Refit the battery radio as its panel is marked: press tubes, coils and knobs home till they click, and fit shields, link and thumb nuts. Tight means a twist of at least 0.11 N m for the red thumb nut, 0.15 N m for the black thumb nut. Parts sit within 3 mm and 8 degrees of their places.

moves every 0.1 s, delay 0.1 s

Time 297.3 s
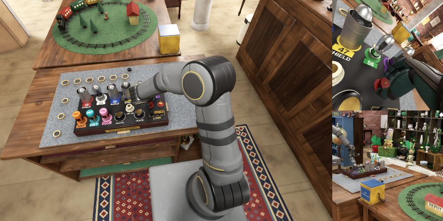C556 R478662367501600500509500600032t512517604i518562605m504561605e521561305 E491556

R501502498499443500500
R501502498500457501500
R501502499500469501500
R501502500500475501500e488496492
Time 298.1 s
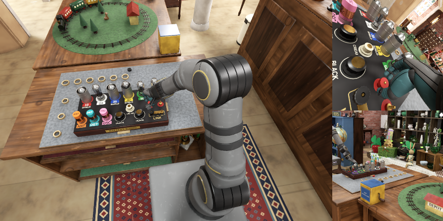C556 R478662367500600500430500571032t512517604i518562605m504561605e523559303 E491556

R502503499500437500500
R503502498499432500500
R503502499499430500500
R503501499499430499500t500502500i500498500m500498500
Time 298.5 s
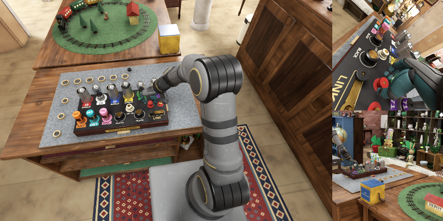C556 R478662367500600501400500506032t512517604i518562605m504561605e523566311 E491556

R503502499499430499500t500505500i500495500m500495500
R503501499499431500500e484543528
R502501499499440500500t500504500i500495500m500495500
R502501500499453500500t500499500i500495500m500495500
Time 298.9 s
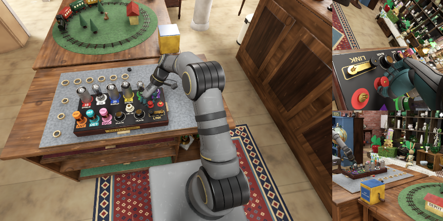C556 R478662366500600501425500434023t513521604i518557605m504556605e519580321 E491556

R501501500500480500500t500498500i500495500m500495500
R501501500500506500500i499500500m500498500
R501500500500534500500t500504499i499497499m500500499
R500500500500553500500t501509499i499495498m500499499
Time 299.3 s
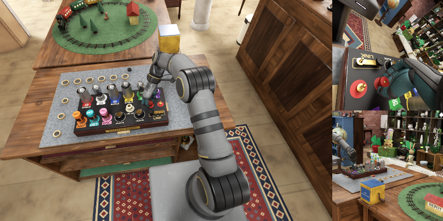C556 R478662366500600500430500429022t513520604i518555606m503554605e518581321 E491556

R500500501500564500500t501511498i500493498m500497499
R500500500500569500500t501508498i500495498e511456467
R500500500500570500500t501509498i500494498
R500500500500570500500t501510498
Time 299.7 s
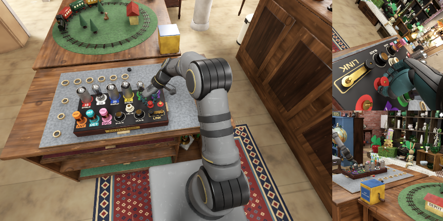C556 R478662366501600500400501495020t512521604i518553605m503553605e522568312 E491556

R501500500500570501500
R500500501500570501500
R500501501500570500500
R501501500500570500500e503489486
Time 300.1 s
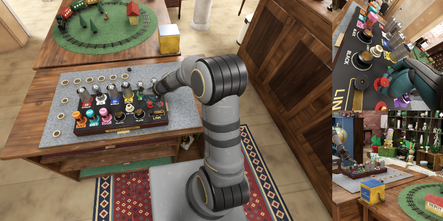C556 R478662367500600499426500567020t512521604i518553604m503553605e522560303 E491556

R501501500500570500500
R501501500501569500500t503511497i499496499
R501501500500569499500
R500501500500569499500
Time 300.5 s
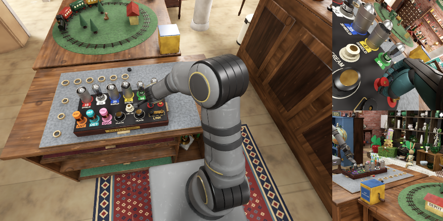C556 R478662367500600500496500600019t512521604i518553605m503553605e520560302 E491556

R500501500500570500500
R500501500500570500500
R500501500500570500500
R500501500500570500500
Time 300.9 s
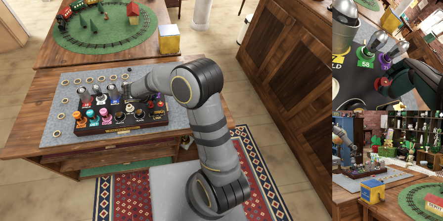C556 R479662367499600500568501573019t512521604i517554605m503553605e511567308 E491556

R500501500500569500500
R500501500500569500500
R500501500500569500500
R500501500499568500500
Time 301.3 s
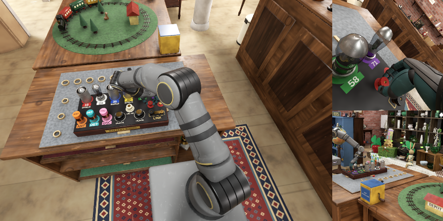C556 R479662367499600500600501503019t512522604i517554605m503554605e504581315 E491556

R501501500499559500500
R501501500499547500500
R501501499500530500500t504508498m500496498
R500501499500516500500
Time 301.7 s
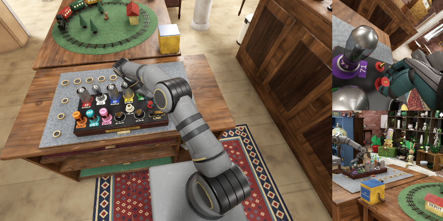C556 R479662367500600500585500447019t510523603i518554605m503555605e503593320 E491556

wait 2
Rt506509499
hold
Rt503505499i500496499m500498499
R501501501500499500500t500500499i500499500m500499500
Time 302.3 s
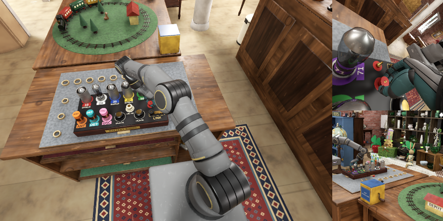C556 R479662367500600500582500443019t511522604i518555605m503554605e503594321 E491556

Rt500499499i500501500m500501500
R501501500500498500500t500498500i500501500m500502500
R500501500500494500500t500498500i500502500m500502500
R500501500500484500500t500497500i500503500m500503500
R500501500500471500500i500503500m500503500
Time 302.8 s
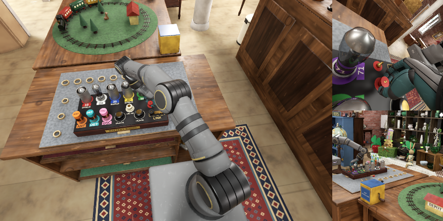C556 R479662367500600500584500446024t511520604i518557605m503556605e503593320 E491556

R500501500500455500500i500503500m500504500
R501500501500444500500t501499501
R500500500500437500500i500502500m500503500
R500500500500435500500t502499501
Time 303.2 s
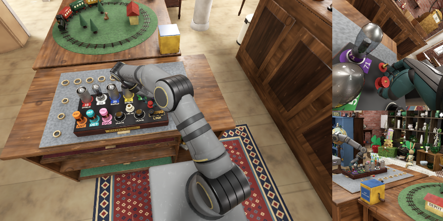C556 R479662367500600500600500493030t511518604i518560605m503560605e504582316 E491556

R500500500500434500500
R500500499500434500500t501505500i500495500m500495500
R500501499500434500500m500495500
R500501498500439500500t500505500i500495500
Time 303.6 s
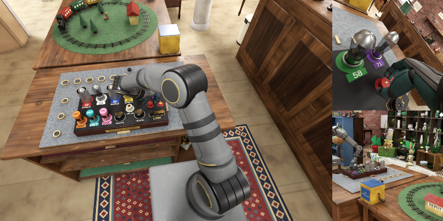C556 R478662367500600500578500563027t513519605i518559605m503559605e511569309 E491556

R500502498500449500500t500502500i500494500m500495500
R501502498500463500500t500499500i500495500m500495500
Ri500494500m500495500
R501501500499496500500t500508498i499495498m501499499
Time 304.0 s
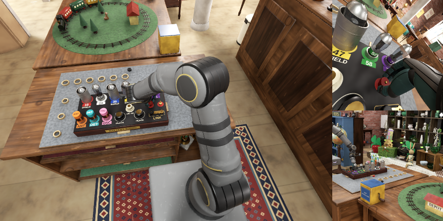C556 R478662367500600500532500595021t513521605i518554606m503554605e517562305 E491556

R501502500499510500500t501518495i499489496m501497498
R501502500500520501500t502525491i499484493m501493496
R501501500500526501500t502521493i499486494m500493497
R502501500500528500500t502515495i499489496m500495498
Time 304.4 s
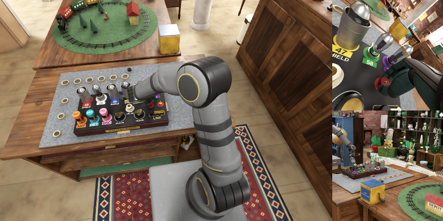C556 R478662367500600500541500591017t512523604i518553605m504554605e515564306 E491556

R502501499500528500500t504516495i499489496
R502501499500527500500t506519494i499488496m500494498
R503501498500528500500t507521493i499486495m500493497
R503501498500528500500t508522492m500492497
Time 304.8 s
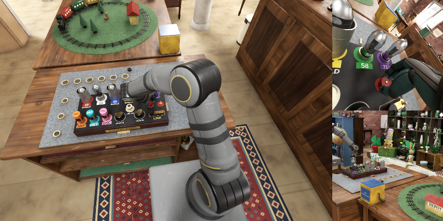C556 R478662367500600500567500575018t509524604i519553605m503555605e512568309 E491556

R503501498500528500500
R503501498500524500500t509522492
R502501498499516499500
Rt511522492i497485494
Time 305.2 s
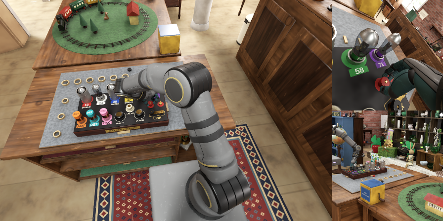C556 R479662367500600500585500553016t509524604i520553605m503553604e509572311 E491556

hold
hold
R501501500500501501500
Rt512522492i498483494m501495498
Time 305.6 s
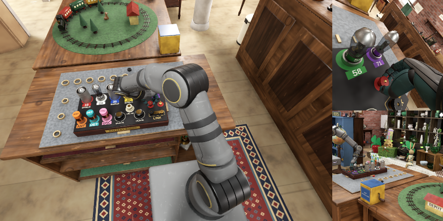C556 R479662366500600499587500549017t509524604i518554605m503553604e509573312 E491556

hold
Rt510518494i499486495m500496498
R501500500500500500500t504507498i500494498m500498499
R500500501t499500500i501500500m499500500
R500499501t500499500i500501500m500501500
Rt500498500i500502500m500502500
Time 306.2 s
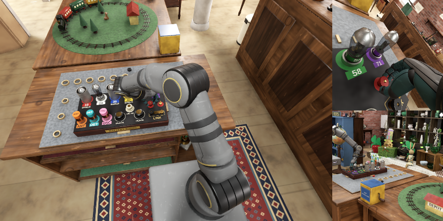C556 R479662367500600500587500549020t508522604i519556606m503554604e509572312 E491556

R500499500t501498500i499502500m500503500
R501497500m500502500
R501484500t502494500i500507500m500507500
R501467500t503494501m500507501
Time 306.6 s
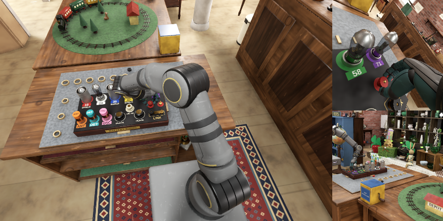C556 R479660367500600500587500549026t509520604i518559606m503558604e509572311 E491556

R501452501i500505500
R501443500t502497501m500503501
R501443500
R501448500t501500500
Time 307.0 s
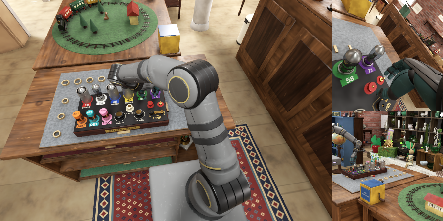C556 R478643367499600500587501549037t512514605i518564606m503563606e513565306 E491556

R501464500
hold
R501494500
hold
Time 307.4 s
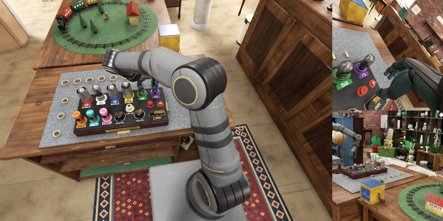C556 R478634367500600500587501549036t512515605i518564606m503564606e514563304 E491556

hold
hold
B502503500
B507511500
B515523500
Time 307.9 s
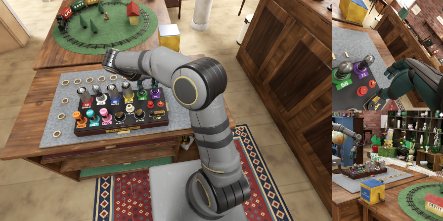C556 R478634367499600500587501549036t512515605i518564606m503564606e513563304 E491556

B524535499
B530544499
B533549499
B534550500
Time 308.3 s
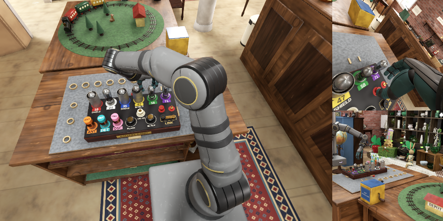C556 R478634367500600500587501549036t512515605i518564606m503564606e514563304 E491556

B532547500
B527540499
R502500500 B520530499
B512517500
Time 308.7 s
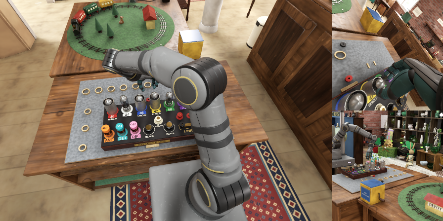C556 R479634366500600499587500549036t512515605i518564606m503564606e515562303 E491556

hold
hold
hold
hold
